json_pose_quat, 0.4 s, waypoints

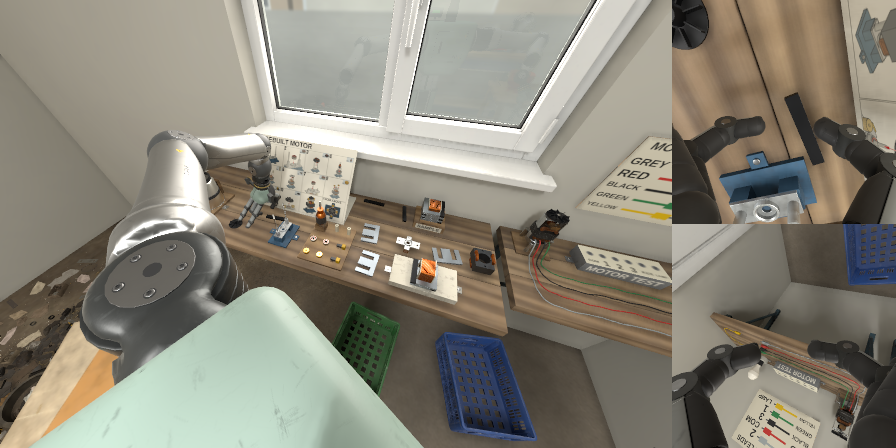R 515 -447 152, 58 -28 -76, -25 83 -50, 38, tips 0 -29 129, 23 102 129, 0 27 131, -23 101 131. L 384 758 43, -5 17 -98, 100 8 -4, 40, tips 0 35 133, 23 -103 129, 0 -23 131, -23 -100 131. Base. Head 45 46. Camera 110 59 681, 49 50 -72, 71 -70 0
{"right": {"position": [0.515, -0.447, 0.152], "rotation": [0.270, -0.201, 0.917, -0.213], "gripper": 0.038, "thumb": [0.000, -0.029, 0.129], "index": [0.023, 0.102, 0.129], "middle": [0.000, 0.027, 0.131], "ring": [-0.023, 0.101, 0.131]}, "left": {"position": [0.384, 0.758, 0.043], "rotation": [0.078, -0.677, -0.730, -0.046], "gripper": 0.040, "thumb": [0.000, 0.035, 0.133], "index": [0.023, -0.103, 0.129], "middle": [0.000, -0.023, 0.131], "ring": [-0.023, -0.100, 0.131]}, "base": [0.000, 0.000, 0.000], "head": [0.793, 0.798]}

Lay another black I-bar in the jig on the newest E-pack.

{"right": {"thumb": [0.000, -0.028, 0.129], "middle": [0.000, 0.027, 0.130], "ring": [-0.023, 0.103, 0.129]}, "left": {"position": [0.392, 0.756, 0.039], "rotation": [0.038, -0.586, -0.809, -0.027], "gripper": 0.028, "thumb": [0.000, 0.024, 0.129], "index": [0.023, -0.102, 0.130], "middle": [0.000, -0.021, 0.131], "ring": [-0.023, -0.103, 0.129]}, "head": [0.792, 0.798]}
